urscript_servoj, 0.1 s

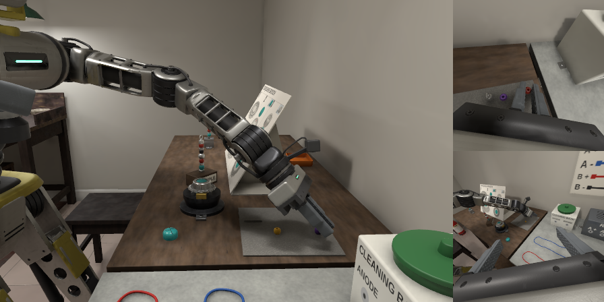R joints -10 47 61 129 -69 89 -28, 321 -337 313, 65 65 -38, 73 -68 9, 110. L joints 80 -4 -108 41 -121 34 53, 686 -44 46, 69 -21 -70, -30 -95 0, 13. Torso joints 391. Base. Camera 544 -606 346, -8 96 -27, 100 8 0
servoj([-0.1832, 0.8132, 1.0660, 2.2526, -1.1997, 1.5473, -0.4912]) # right
rq_move(0) # right
servoj([1.3890, -0.0702, -1.8917, 0.7226, -2.1172, 0.5998, 0.9265]) # left
rq_move(225) # left
set_torso([0.391])
set_base([0.000, 0.000, 0.0000])

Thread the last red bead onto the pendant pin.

servoj([-0.1831, 0.8135, 1.0661, 2.2536, -1.1999, 1.5470, -0.4901]) # right
servoj([1.4830, 0.0865, -1.9106, 1.0551, -2.2553, 0.7247, 1.1718]) # left
rq_move(236) # left
set_base([0.000, 0.000, -0.0001])
